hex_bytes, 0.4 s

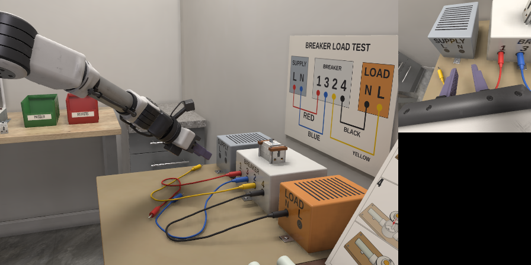R 7 315 975, 64 61 46, 59 0 -81, 30. Camera 401, 0 25 97, 100 1 0

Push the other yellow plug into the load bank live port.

74451F8B5B0A85D5D0B99
